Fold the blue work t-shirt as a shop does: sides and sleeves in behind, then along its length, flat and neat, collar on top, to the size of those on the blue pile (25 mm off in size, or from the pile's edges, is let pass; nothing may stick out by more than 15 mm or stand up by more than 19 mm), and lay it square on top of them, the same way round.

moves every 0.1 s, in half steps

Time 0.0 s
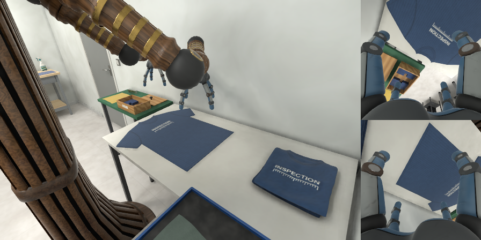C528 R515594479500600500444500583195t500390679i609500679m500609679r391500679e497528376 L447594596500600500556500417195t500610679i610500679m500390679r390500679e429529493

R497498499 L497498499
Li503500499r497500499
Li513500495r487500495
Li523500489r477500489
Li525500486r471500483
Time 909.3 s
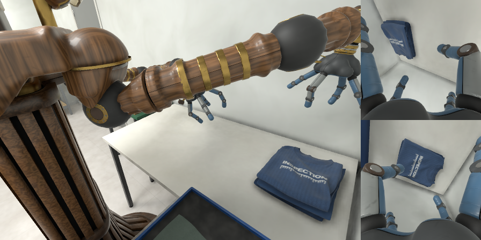C528 R629578413485599500592514537119t500430679i646500657m500569679r354500657e554514350 L530602456554581478417555497119t500569679i646500658m500431679r354500658e428568551

R496456469505526507500e501494497 L493494494497504499500
R495460472507524506500e500492494 L493494494497504499500
R496462474507522506500 L494494496497504499500
R494462474507522506500 L494494496497504499500
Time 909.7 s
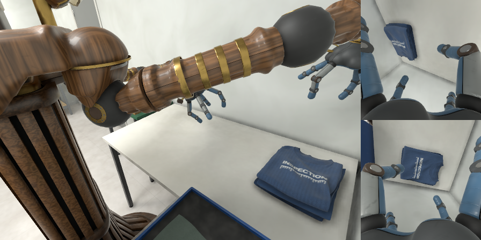C528 R629568406481598509597518517119t500430679i646500657m500569679r354500657e553511345 L529601455554580475417555499119t500569679i646500658m500431679r354500658e427568551

R494466476506520504500 L492494497498504501500
R495470478505518502500 L492494497500504500500
R495474483503516503500 L494496496
R496478484503512503500 L495496498499502498500
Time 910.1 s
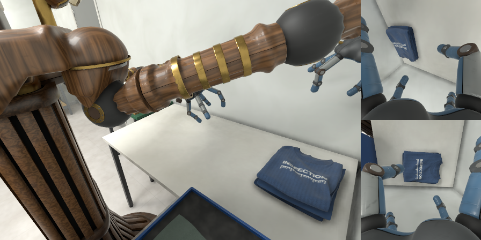C528 R629562401480597516598520503119t500430679i646500657m500569679r354500657e552509340 L528600454553580473417555501119t500569679i646500658m500431679r354500658e426568551

R495486493503506501500
hold
hold
hold
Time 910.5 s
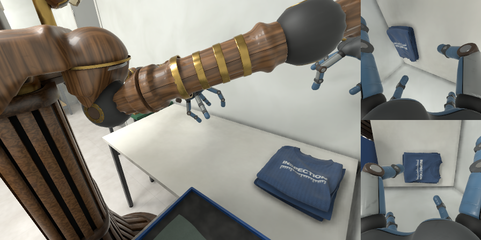C528 R629560401480596517598520501119t500430679i646500657m500569679r354500657e551508339 L528600454553580472417556501119t500569679i646500658m500431679r354500658e426569551

R498508501499502498500t500506500m500494500
R500516504498504496500t500511500m500489500
R502522506500506494500t500512500m500488500
R502526506499506492500t500512500m500488500
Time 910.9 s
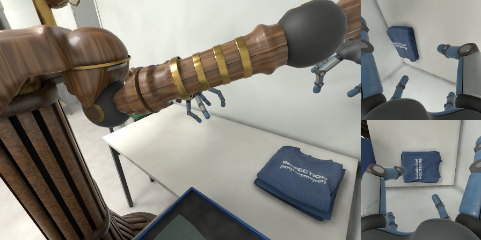C528 R630564401483597517598518498101t500440679i646500657m500561679r354500657e551509337 L528600454553580472417556501119t500569679i646500658m500431679r354500658e426569551

R504528505498506490500t500512500m500488500e500506494
R505530507498506490500t500512500m500488500e501506497
R505532507498506490500t500512500m500488500e503512497
R507538506497508488500t500512500m500488500e502512495
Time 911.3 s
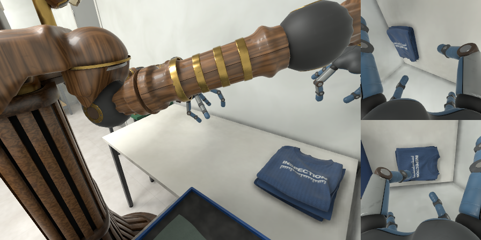C528 R632571402490598516599511493073t500454679i646500657m500547679r354500657e551510334 L528600454553580472417556501119t500569679i646500658m500431679r354500658e426568551

R509540505497508488500t500512500m500488500
R509540507497508488500t500512500m500488500
R510542509499510487500t500503499m500496499
R511544506496510486500t500510496i496500504m500485494r503500502
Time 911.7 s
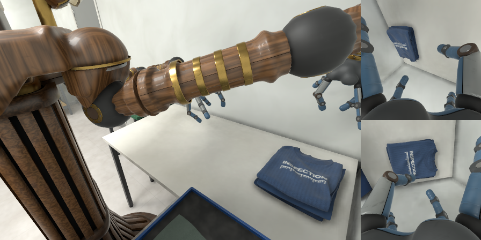C528 R635581404499599514599503486047t500468679i646500657m500534679r354500657e551513331 L528600454553580472417556501119t500569679i646500658m500431679r354500658e426569551

R513546505496508486500t500503500i501500500m500496500r500501500e504510505
R514546507496508486500t500506498i498500501m500492497r501500500e505512507
R513546505496510486500t500511495i497500503m500485493r506500505e508518508
R515550505495510487500t500499501i501500499m500501501r499500499e507522512
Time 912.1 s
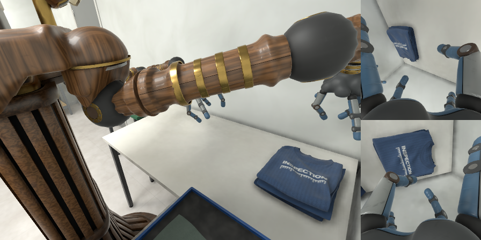C528 R639592405510599510598493479030t500475676i642500661m500525675r357500660e551515331 L528600454553580472417556501119t500569679i646500658m500431679r354500658e426568551

R517550504494510485500t500503499i502500498m500494498r502500502e509520516
R516550506496510484500t500492504i504500496m500510506r496500496e509518516
R516550506496510486500e510522520
R517550504495510487500e510522524
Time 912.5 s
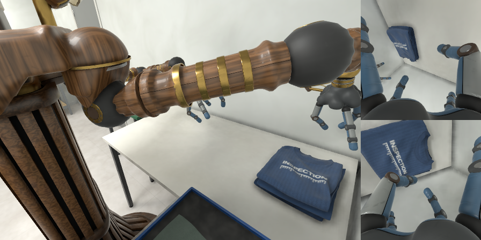C528 R644602406519598506595483473031t500473677i644500659m500524676r357500660e553518333 L528600454553580472417556501119t500569679i646500658m500431679r354500658e426569551

R517552504495510487500
R518550506495510487500
R519548505494510485500
R520548502492510486500
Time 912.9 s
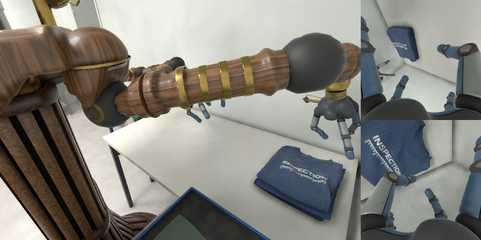C528 R650616406529596499590473466040t500470678i646500658m500529679r354500657e555523337 L528600454553580472417556501119t500569679i646500658m500431679r354500658e426568551

R522548502492510486500e511526543
R524546501494512485500
R528544499494512485500
R527544497492510486500
